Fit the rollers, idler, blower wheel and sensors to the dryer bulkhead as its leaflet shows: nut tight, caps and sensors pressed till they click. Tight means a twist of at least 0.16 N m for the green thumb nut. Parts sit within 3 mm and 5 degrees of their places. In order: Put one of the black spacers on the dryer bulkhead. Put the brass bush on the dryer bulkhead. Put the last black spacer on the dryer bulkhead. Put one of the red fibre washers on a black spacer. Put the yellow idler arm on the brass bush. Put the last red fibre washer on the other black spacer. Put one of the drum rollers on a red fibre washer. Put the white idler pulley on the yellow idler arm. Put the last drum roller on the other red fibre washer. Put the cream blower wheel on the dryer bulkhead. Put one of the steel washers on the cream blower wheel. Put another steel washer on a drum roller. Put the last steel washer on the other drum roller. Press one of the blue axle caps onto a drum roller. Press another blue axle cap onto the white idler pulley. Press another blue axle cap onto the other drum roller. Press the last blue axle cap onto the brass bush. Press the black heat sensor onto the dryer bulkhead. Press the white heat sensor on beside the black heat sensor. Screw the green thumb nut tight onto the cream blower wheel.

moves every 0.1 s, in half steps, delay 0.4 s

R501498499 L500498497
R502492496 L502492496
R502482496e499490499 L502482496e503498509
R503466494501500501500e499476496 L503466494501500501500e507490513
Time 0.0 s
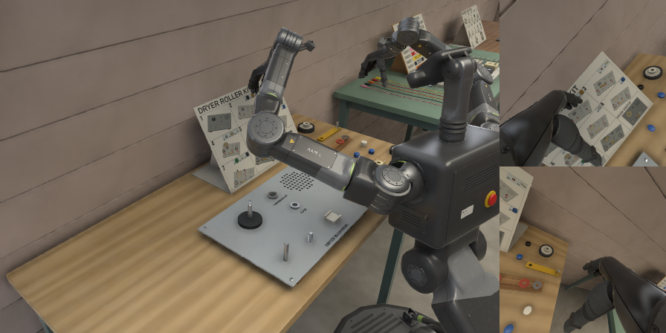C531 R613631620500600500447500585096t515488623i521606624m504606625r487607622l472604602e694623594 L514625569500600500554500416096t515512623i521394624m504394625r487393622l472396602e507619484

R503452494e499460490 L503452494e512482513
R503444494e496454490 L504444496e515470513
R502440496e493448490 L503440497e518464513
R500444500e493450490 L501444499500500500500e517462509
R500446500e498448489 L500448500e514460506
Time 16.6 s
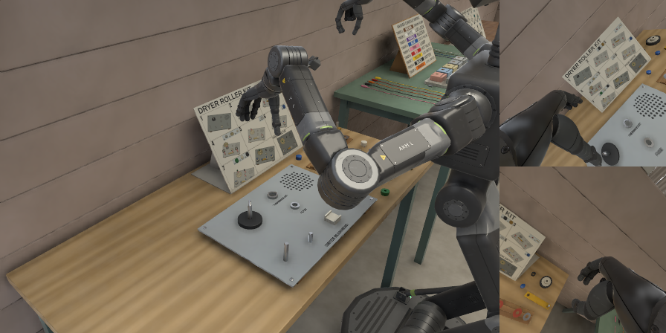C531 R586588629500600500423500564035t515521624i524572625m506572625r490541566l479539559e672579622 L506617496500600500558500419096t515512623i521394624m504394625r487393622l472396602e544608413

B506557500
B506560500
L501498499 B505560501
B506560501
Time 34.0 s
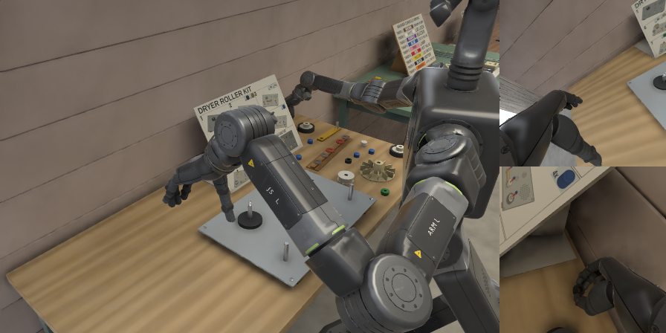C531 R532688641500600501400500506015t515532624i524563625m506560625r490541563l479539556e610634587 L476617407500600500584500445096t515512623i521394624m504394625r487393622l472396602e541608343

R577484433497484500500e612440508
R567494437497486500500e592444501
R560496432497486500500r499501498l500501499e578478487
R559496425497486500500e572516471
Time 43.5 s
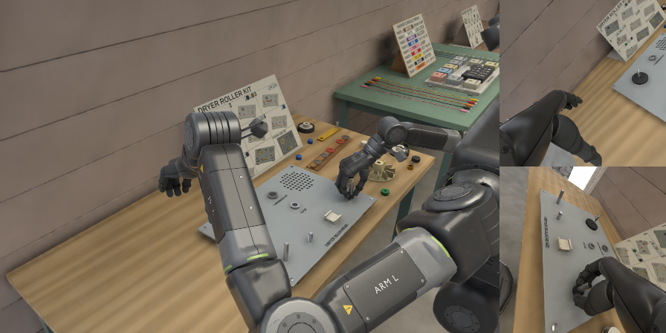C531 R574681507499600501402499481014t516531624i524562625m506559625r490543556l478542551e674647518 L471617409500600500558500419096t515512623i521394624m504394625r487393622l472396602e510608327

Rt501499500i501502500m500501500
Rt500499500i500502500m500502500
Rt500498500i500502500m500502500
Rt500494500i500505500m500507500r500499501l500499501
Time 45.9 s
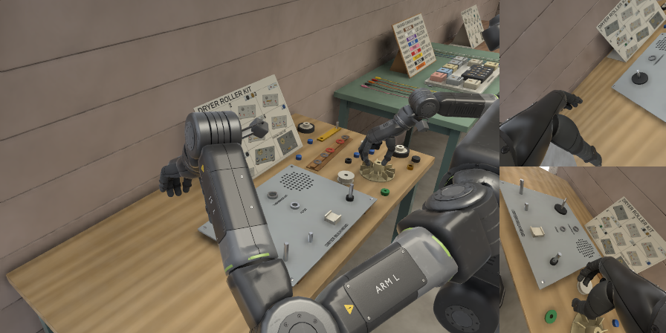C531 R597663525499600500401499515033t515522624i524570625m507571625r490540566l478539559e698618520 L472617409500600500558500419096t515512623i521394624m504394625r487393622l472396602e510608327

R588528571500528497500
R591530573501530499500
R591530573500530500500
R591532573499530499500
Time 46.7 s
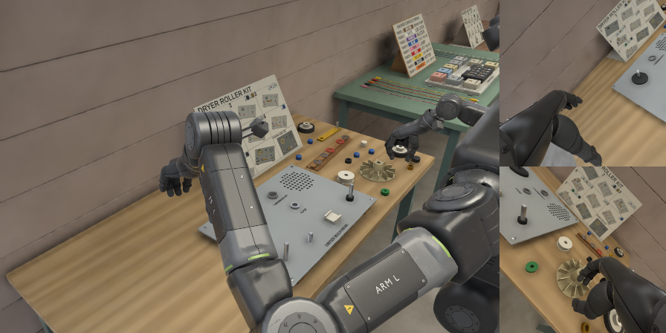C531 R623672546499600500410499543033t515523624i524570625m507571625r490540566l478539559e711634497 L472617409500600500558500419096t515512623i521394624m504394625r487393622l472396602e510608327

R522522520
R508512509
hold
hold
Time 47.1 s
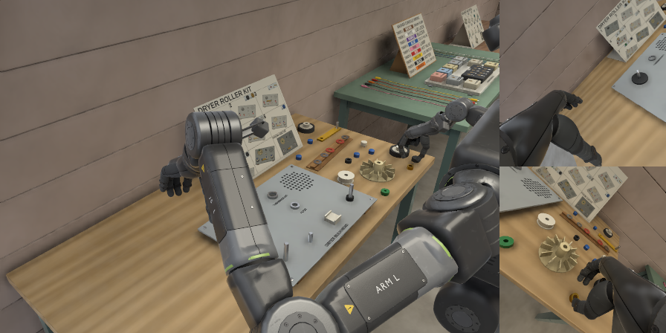C531 R639679559499600500418500557033t515523624i524570625m507571625r490540566l478539559e713637491 L472617409500600500558500419096t515512623i521394624m504394625r487393622l472396602e510608327

hold
hold
hold
R497498500
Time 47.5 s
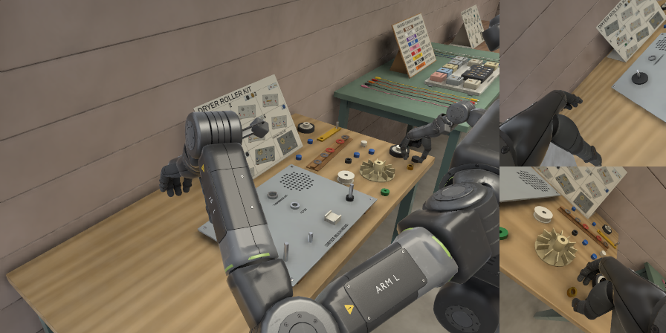C531 R641681561500600500418500557033t515523624i524570625m507571625r490540566l478539559e713638491 L472617409500600500558500419096t515512623i521394624m504394625r487393622l472396602e510608327

hold
hold
R497500500
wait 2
R499508501
R499516501e500496503
R500528503
R500532503499500499500t500503500i499498500m500497500
R499532501t500505500i499496500m500495500
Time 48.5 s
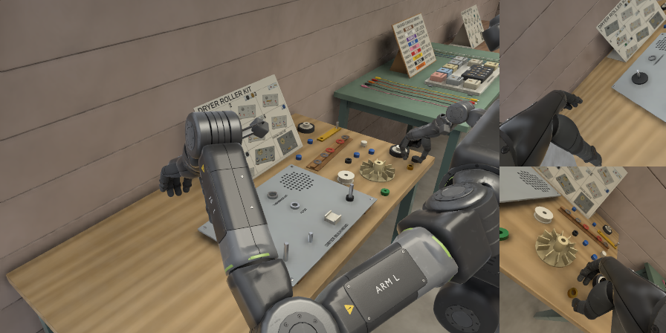C531 R641681561500600500418500557033t515523624i524570625m507571625r490540566l478539559e713638491 L472617409500600500558500419096t515512623i521394624m504394625r487393622l472396602e510608327

R499524501t500505500i500496500m500495500
Rt500505500i500496500m500495500
Rt500504500i500496500m500495500
Rt500504500i500496500m500495500
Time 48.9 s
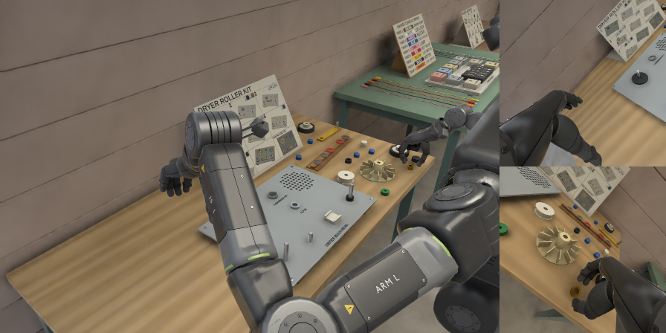C531 R641685561500600500418500557033t515523624i524570625m507571625r490540566l478539559e713638491 L472617409500600500558500419096t515512623i521394624m504394625r487393622l472396602e510608327

Rt500504500i500496500m500494500
Rt500499500i500496500m500499500
Ri500496500
Ri500495500
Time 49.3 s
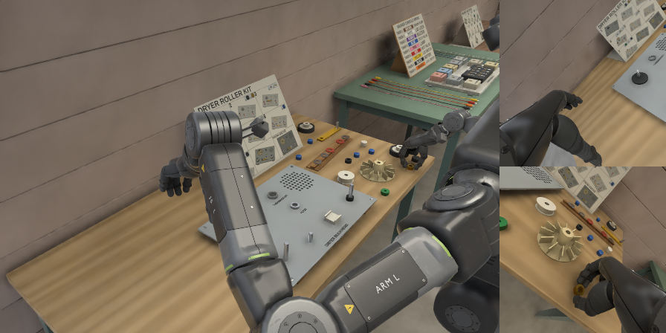C531 R641689561500600500418501557020t515529624i524565625m507564625r490540566l478539559e712639491 L472617409500600500558500419096t515512623i521394624m504394625r487393622l472396602e510608327

Rt500507499i500499500m499496499
Rt501513497i499498499m499494498r500500498l501500498
R500492500t501511497i499499499r500500497
R500476500t501511497i499497498l501500497
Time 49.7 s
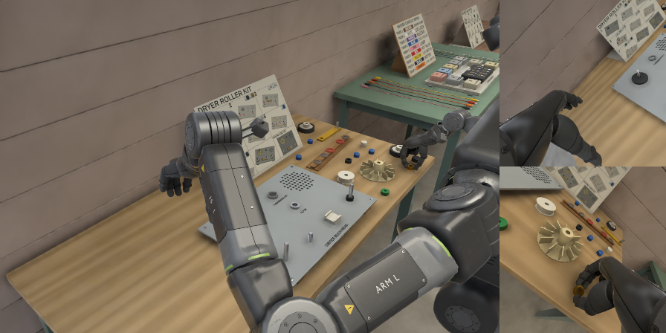C531 R641689561500600500418500557017t515529625i524561625m507562626r490540566l478539559e712639491 L472617409500600500558500419096t515512623i521394624m504394625r487393622l472396602e510608327

R493452498t501511497i499495498m500493497r500500497
R483426491500498500500t500512497i499494498r500500497l500500498
R464418476500494500500r500500497l500500498
R439422461500492500500i499495499r500500497l500500498
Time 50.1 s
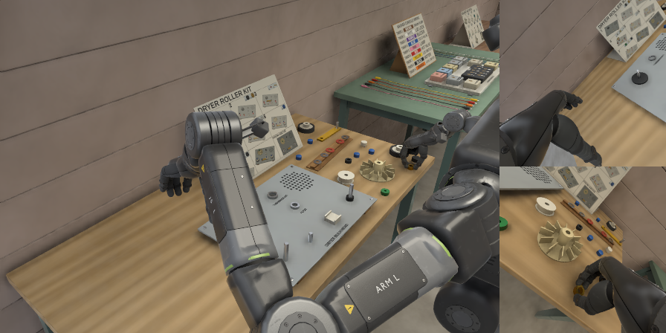C531 R641689561500600500418501557014t515531624i523560626m506561626r490540564l479540558e712638491 L472617409500600500558500419096t515512623i521394624m504394625r487393622l472396602e510608327

R418440448500492500500l500501498
R407460439500494500500t501513496m500492497r500501497l500501498
R400476435499494501500t501512496m500493497l500501498
R399486433499494501500t501513496m500492497l500501498e476462562
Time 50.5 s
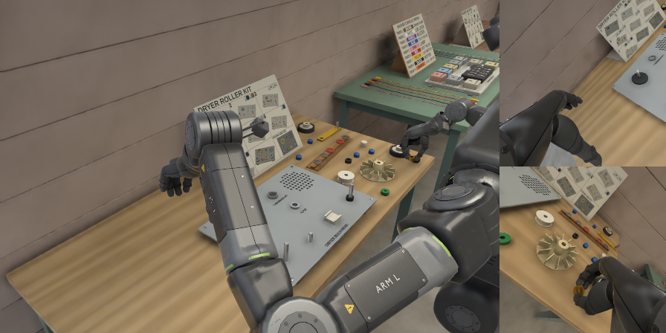C531 R638677559500600500417500556014t515531624i523560625m506561626r490540561l479540555e713636492 L472617409500600500558500419096t515512623i521394624m504394625r487393622l472396602e510608327

R403490438500492500500t501514495i499494497m499491496r499501499e467454570
R407492439500492500500t501516495i499493497l500501499e460448574
R414494444499494501500t501517495m499490496r500501499
R426496451499496501500r500502499e449486554
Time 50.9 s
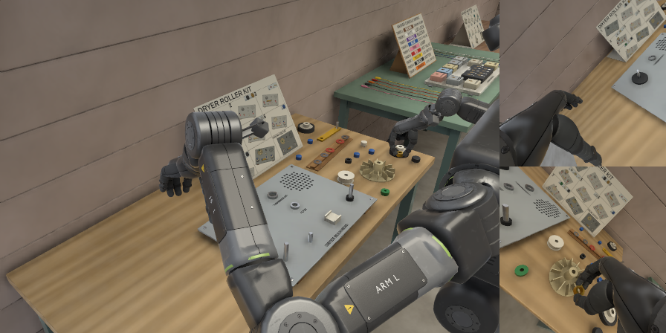C531 R624669549500600500415500553014t515531624i523560625m506561626r490541558l479541553e710632500 L472617409500600500558500419096t515512623i521394624m504394625r487393622l472396602e510608327

R432496457499496501500e438548531
R429494454500496503500e426588515
R418494445500494503500t500511497i499496499m500493497e402600510
R409492435500492500500
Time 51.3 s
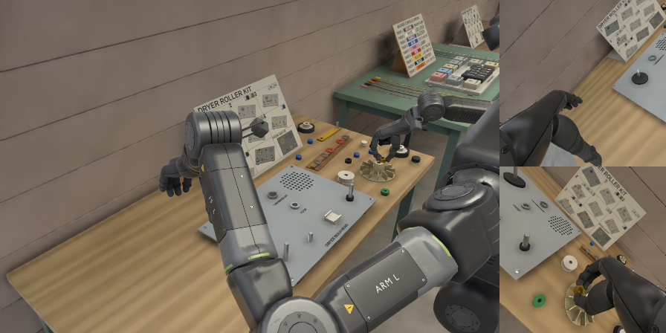C531 R604667536501600500412501548013t515532624i523560625m506560626r490542556l478542551e702622514 L472617409500600500558500419096t515512623i521394624m504394625r487393622l472396602e510608327

R403492426500492500500
R408492419500492500500
R416492414501494501500e383548498
R425492409500492500500e387536494
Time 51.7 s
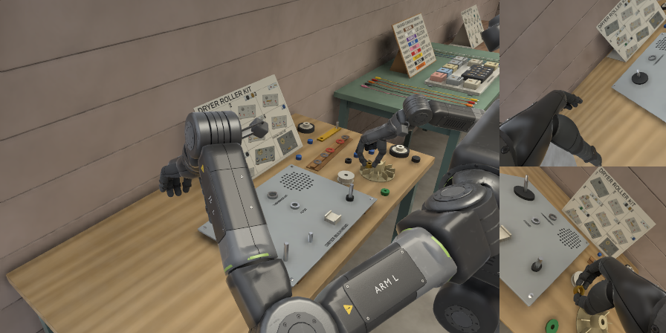C531 R590666526500600500411500546013t515532624i523560625m506560626r490543556l478542551e688635519 L472617409500600500558500419096t515512623i521394624m504394625r487393622l472396602e509608327

R432492405500492500500e387534485
R436494400499492501500t500513496i500494498m500492496e388534474
R438494399499494501500t499512497i500495499m500493497
R438494399500494500500t499512496m500492496
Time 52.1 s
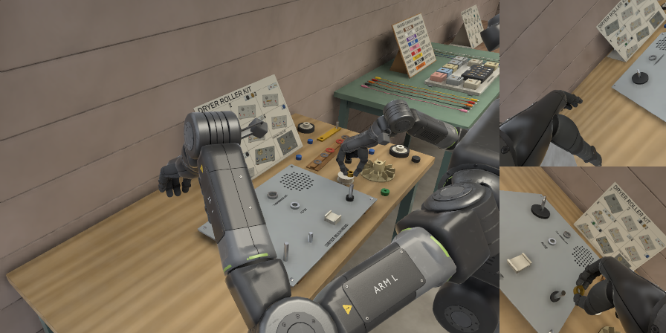C531 R572665511500600500409500541014t515531624i523560625m506560626r490543556l478542551e664649519 L471617409500600500558500419096t515512623i521394624m504394625r487393622l472396602e509608327

R436494400500494500500i499496499m499492497
R436498400500492500500
R439506403499492501500t501512497
R443516408499494501500e423496460
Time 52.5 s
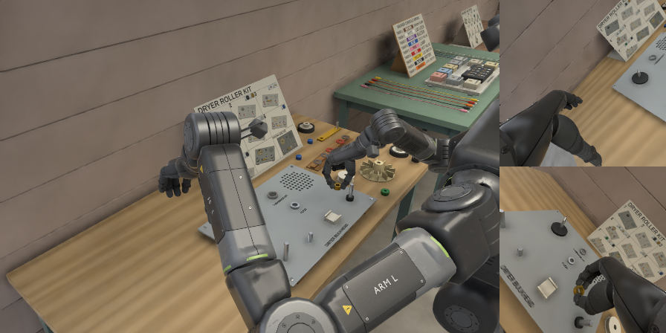C531 R559664492500600500407500537013t515531624i524560625m506561626r490543556l478542551e642655515 L471617409500600500558500419096t515512623i521394624m504394625r487393622l472396602e509608327

R453530421500496503500e443484483
R464540441501496501500t501514496i499495498m500491496e461486490
R480540467t501516495i499494498m500490496e486500488
R492532483t501517494m500490495e500508489
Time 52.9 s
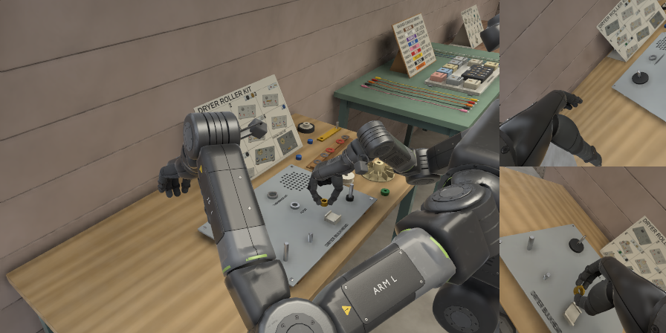C531 R546664472500600500405500533013t514531624i524559625m506561626r490543556l478542551e622658505 L471617409500600500558500419096t515512623i521394624m504394625r487393622l472396602e509608327

R500520494i499494498
Rt501511497i499496499m500492497
hold
hold
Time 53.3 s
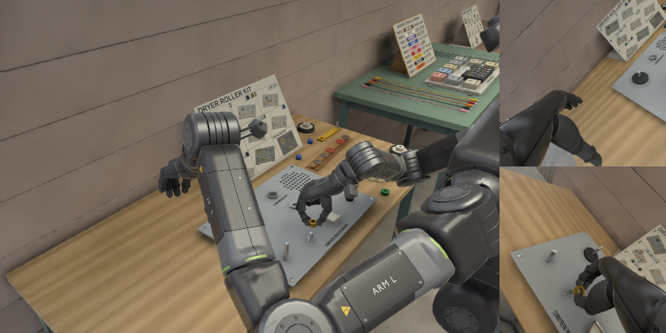C531 R538671460500600501405500530013t515531624i524559625m506560626r490543556l478542551e614656502 L471617409500600500558500419096t515512623i521394624m504394625r487393622l472396602e509608327

hold
hold
R504496502
R506496503
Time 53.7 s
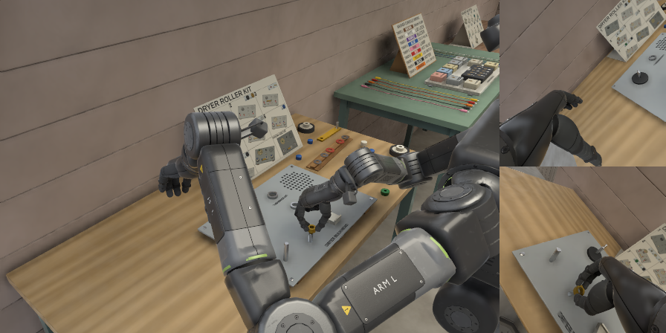C531 R538674459500600500405500530014t515531624i524559625m506561626r490543556l478542551e615657501 L471617409500600500558500419096t515512623i521394624m504394625r487393622l472396602e509608327

hold
hold
hold
hold
hold
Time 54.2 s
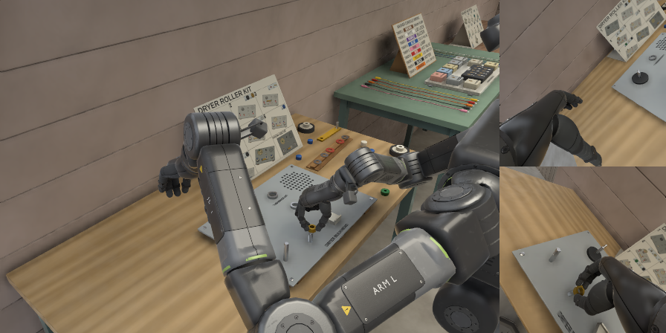C531 R538673459500600500405500530014t515531624i523559625m506560626r490543556l478542551e615657501 L471617409500600500558500419096t515512623i521394624m504394625r487393622l472396602e509608327

hold
R501498499
R499498499504500502500
R499500499
R499504499
R500508500
R501510501
R503508503
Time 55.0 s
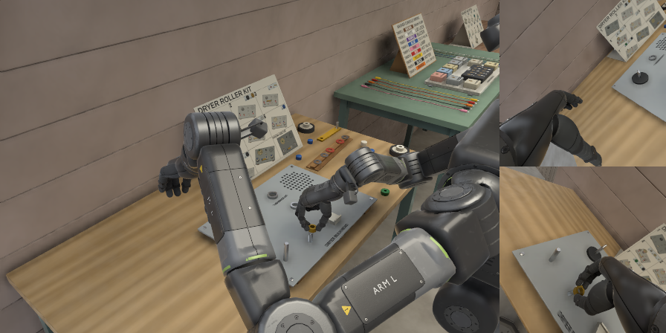C531 R538673459500600500405500530014t515531624i523559625m506560626r490543556l478542551e615657501 L471617409500600500558500419096t515512623i521394624m504394625r487393622l472396602e509608327

R503508500
R503508500
R503510500
hold
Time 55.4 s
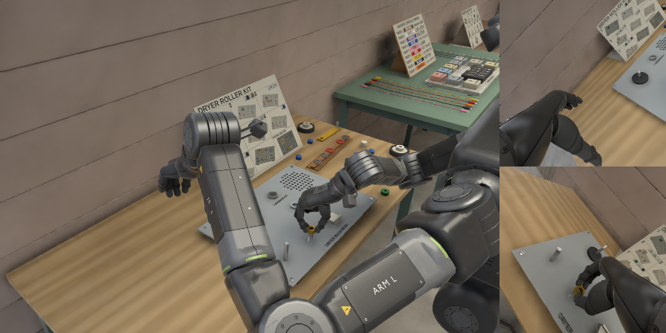C531 R537675459499600502405499530014t515531624i523559625m506560626r490543556l478542551e615657501 L471617409500600500558500419096t515512623i521394624m504394625r487393622l472396602e509608327

R503502500
hold
hold
R501506501
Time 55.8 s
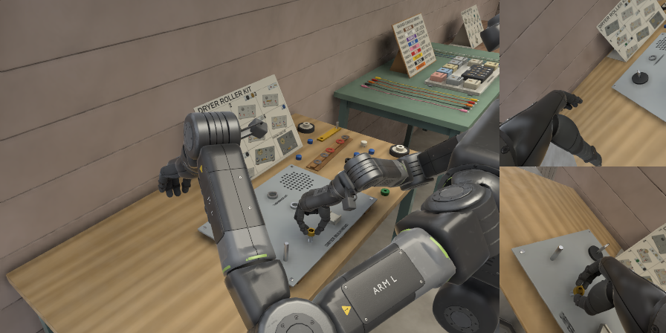C531 R538677459499600502405499530014t515531624i523559625m506560626r490543556l478542551e616658501 L471617409500600500558500419096t515512623i521394624m504394625r487393622l472396602e509608327

R501514501
R503522500
R503522500
R503520500
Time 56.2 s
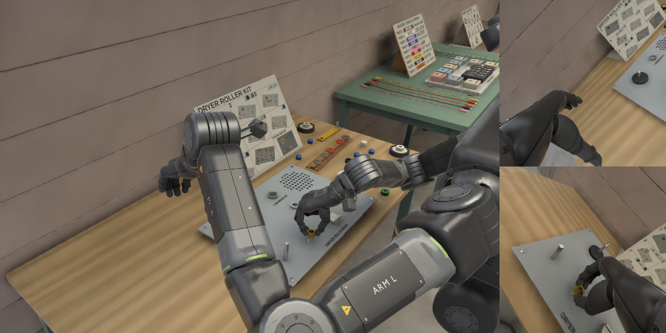C531 R538677459499600502405499530014t515531624i523559625m506560626r490543556l478542551e616658501 L471617409500600500558500419096t515512623i521394624m504394625r487393622l472396602e509608327

R501512501t501509498i499497499m500494497
R501506501t500503499i500499499m500498499
R501502501t500499500i500501500m500501500
Rt500499500
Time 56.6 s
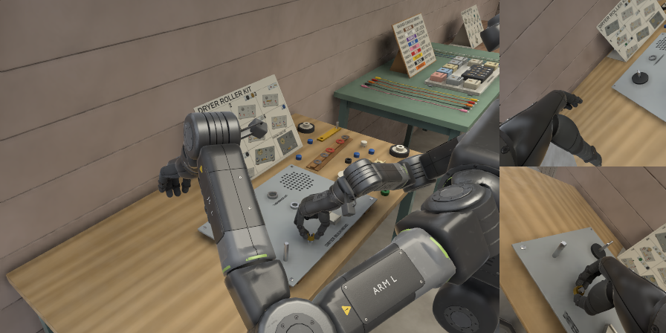C531 R538681459499600502405499530014t515531624i523559625m506560626r490543556l478542551e618660500 L471617409500600500558500419096t515512623i521394624m504394625r487393622l472396602e509608327

Rt500499500i500502500m500502500
Rt500498500i500503500m500503500
Rt500495500i500507500m500507500r500499501l500499501
Rt500494500i500508501m500507500r500499502l500500503
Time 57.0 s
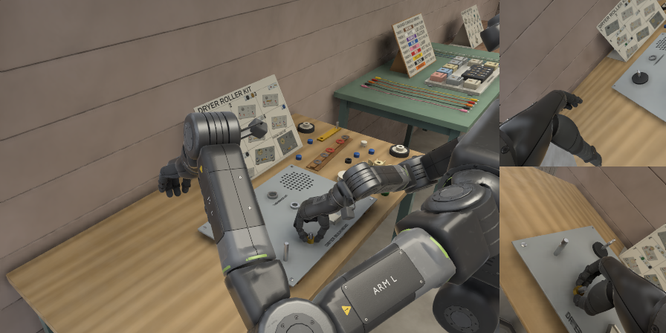C531 R538683459499600502405499530016t515530625i524560625m507561626r490543556l478542551e619660500 L471617409500600500558500419096t515512623i521394624m504394625r487393622l472396602e509608327

Rt500496499i500506500r500498506l500499504
Rt500499500r500499504l501498506
R503496500t500499500i500502500r500499507
R503482500t500498500i500502500m500502499r500499505l500500502
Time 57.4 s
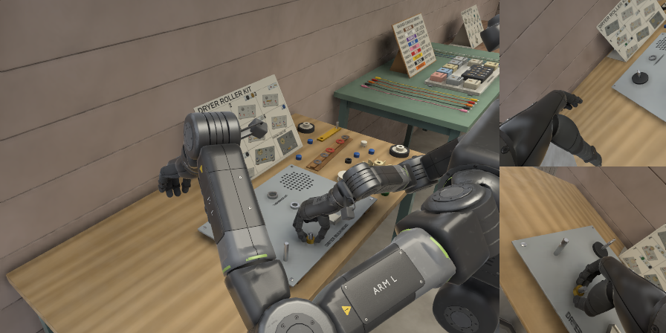C531 R538683459499600502405499530022t515527625i524564625m507565626r490543556l478542551e619660500 L471617409500600500558500419096t515512623i521394624m504394625r487393622l472396602e509608327

R503462503i500502500r500499503l500500502
R505438511r500500502
R512424524r500500501l501499502e481472523
R525428553e506468541
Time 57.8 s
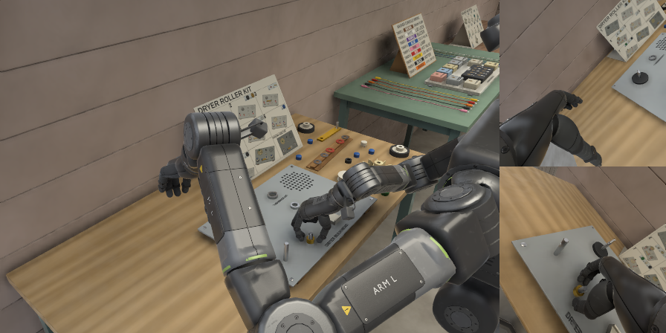C531 R538683459499600502405499530031t515523624i524570625m507570626r490541562l478540557e619660500 L471617409500600500558500419096t515512623i521394624m504394625r487393622l472396602e509608327

R537446580e537472556
R547470599e568478560
R551486606e585480561
R551500609
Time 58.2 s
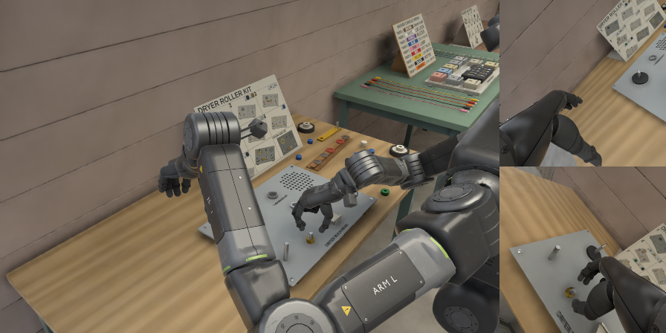C531 R538673461499600502405498530035t515522624i524572625m507572625r490540566l478539559e616657502 L471617409500600500558500419096t515512623i521394624m504394625r487393622l472396602e509608327

R551510609499500499500
R551512609
R549512608
R549512608
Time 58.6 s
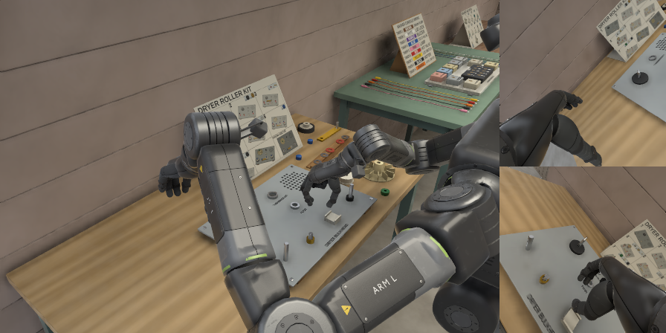C531 R545666475499600502405498530035t515522624i524572625m507572625r490540566l479539560e627652513 L471617409500600500558500419096t515512623i521394624m504394625r487393622l472396602e509608327

R549514608
R551514609
R549514608499500501500
R549512608
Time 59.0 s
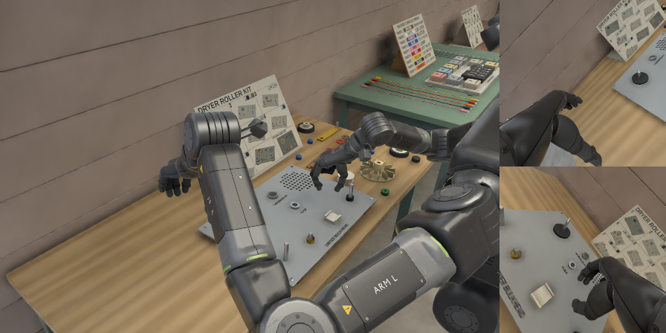C531 R555668499500600501405499530035t515522624i524572625m507572625r490540566l479539560e647647522 L471617409500600500558500419096t515512623i521394624m504394625r487393622l472396602e510608327

R549512608
R549514608
R549514608500502500500
R549514608
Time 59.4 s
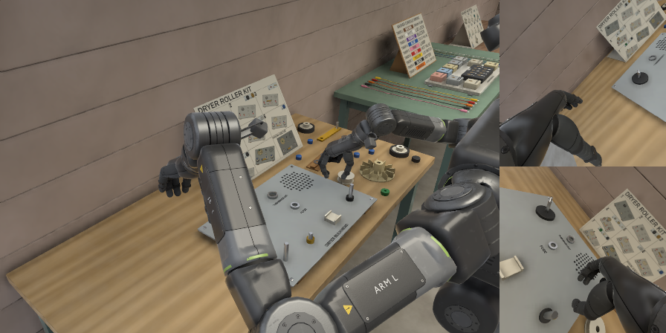C531 R563671517500600501405499530035t515522624i524572625m507572625r490540566l479539560e664640525 L471617409500600500558500419096t515512623i521394624m504394625r487393622l472396602e510608327

R549514608
R549516608500500500500
R547518602
R541518590500500500500
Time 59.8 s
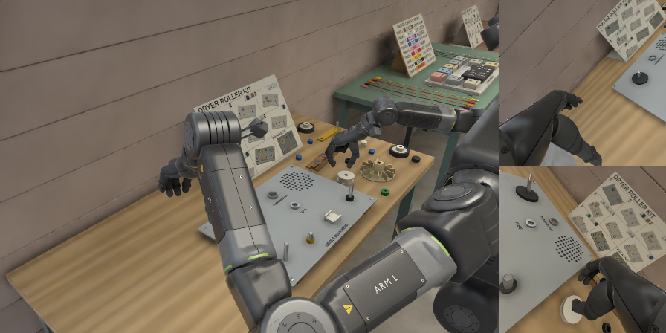C531 R574674540499600500405499530035t515522624i524572625m507572625r490540566l479539560e675632526 L471617409500600500558500419096t515512623i521394624m504394625r487393622l472396602e510608327

R533520573
R523520550
R515518530
R507510513
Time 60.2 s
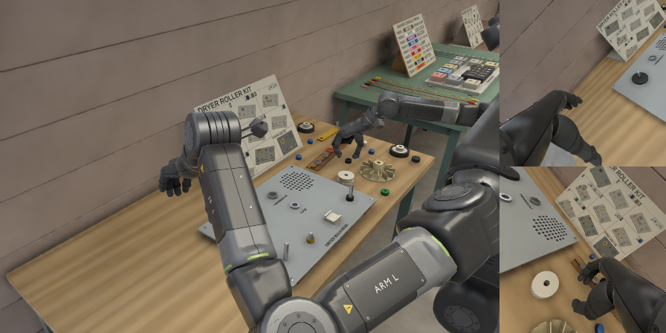C531 R582677558500600500405500530035t515522624i524572625m507572625r490540566l479539560e679628527 L471617409500600500558500419096t515512623i521394624m504394625r487393622l472396602e510608327

R503504503
hold
hold
hold
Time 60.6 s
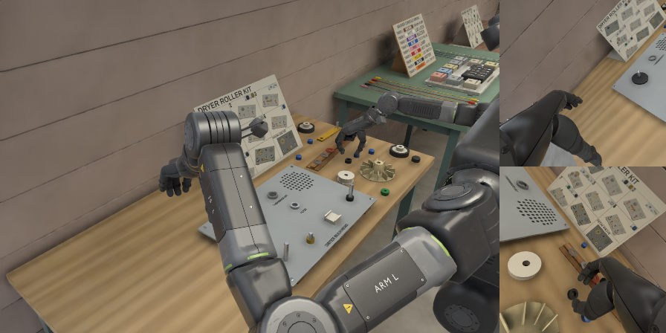C531 R588681572499600500405500530035t515522624i524572625m507572625r490540566l479539560e678629527 L471617410500600500558500419096t515512623i521394624m504394625r487393622l472396602e510608327

hold
hold
R499498499
hold
hold
R500498497
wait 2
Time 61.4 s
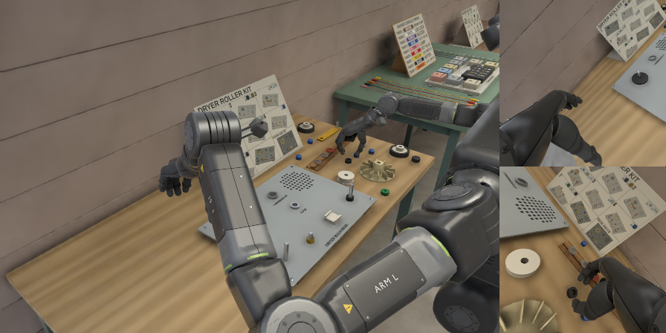C531 R588682573499600500405500530035t515522624i524572625m507572625r490540566l479539560e678629527 L471617409500600500558500419096t515512623i521394624m504394625r487393622l472396602e510608327

R501504501
R503512500
R501522499e497502500
R501530499
R501530499t500505500i500495500m500496500
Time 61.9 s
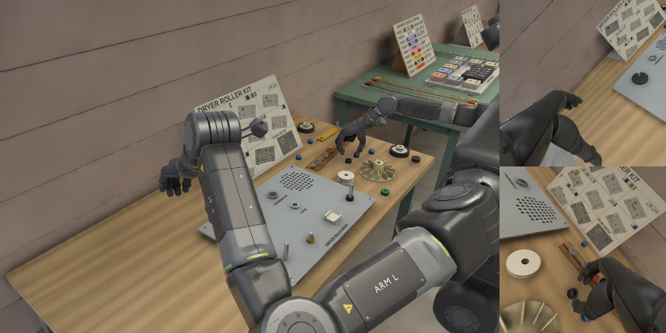C531 R588682572499600500405499530035t515522624i524572625m507572625r490540566l479539560e678629527 L471617409500600500558500419096t515512623i521394624m504394625r487393622l472396602e510608327

R501524499
R501516499i500495500m500496500
Rt500504500i500495500m500496500
Ri500495500m500496500
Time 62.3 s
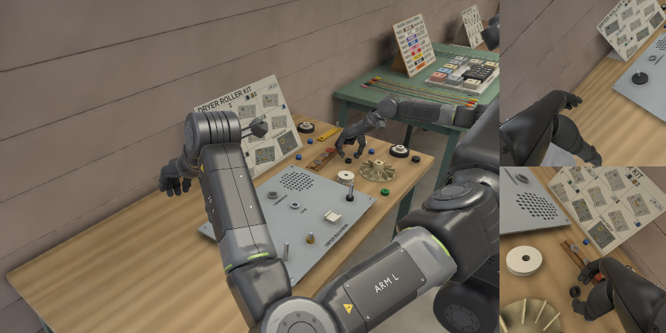C531 R588686573500600500405500530035t515522624i524572625m507572625r490540566l479539560e677630527 L471617409500600500558500419096t515512623i521394624m504394625r487393622l472396602e510608327

Rt500503500i500495500m500496500
Rt500504500i500495500m500496500
R500498500499500499500i500495500m500496500
Rt500501500i500499500m499500500
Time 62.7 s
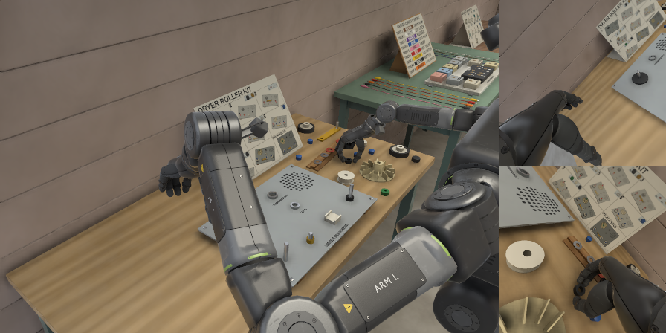C531 R588690572499600500405500530024t515527624i524566625m507567625r490540566l479539560e677632526 L471617409500600500558500419096t515512623i521394624m504394625r487393622l472396602e510608327

Rt501507498i499497499m499498499r500500499l500500499
Rt501514496i499494498m500495498r500500497l500500497
R500496497t502517495i499492497m500492497l501500497
R497484491r500500497
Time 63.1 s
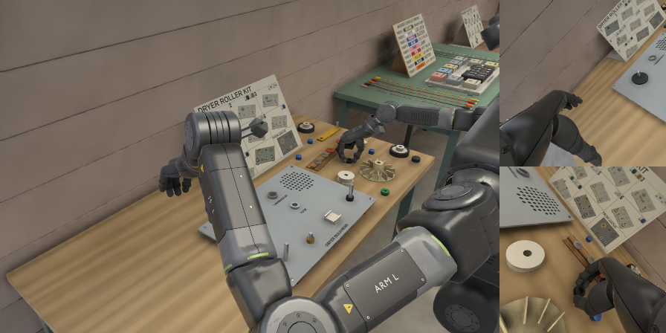C531 R588689572500600500405500530018t515529625i524561626m507563625r490540566l479539560e677632526 L471617409500600500558500419096t515512623i521394624m504394625r487393622l472396602e510608327

R491472479t501516495i498491497m500491497r500500497l501501497
R476462454r500500497
R463462428500498500500r500500497l500500498
R452468408r500500497l500500498
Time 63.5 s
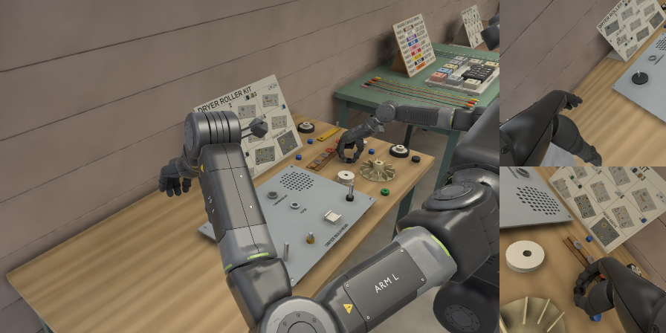C531 R588689572500600499405500530015t515531624i524560626m506563625r490540564l479539557e676632526 L471617409500600500558500419096t515512623i521394624m504394625r487393622l472396602e510608327

R449472399500496500500
R445478395
R445480395r500501498l500501498
R445482395500498500500
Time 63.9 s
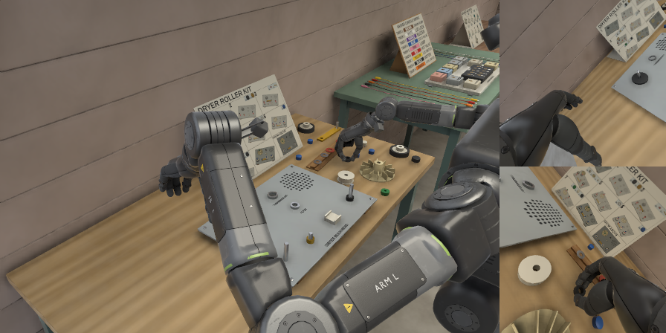C531 R584684565500600500405500530015t515531624i524560625m507562625r490540561l479540554e678630526 L471617410500600500558500419096t515512623i521394624m504394625r487393622l472396602e510608327

R445482395
R445484395500496500500r499501499l500501499
R446484397
R445482395
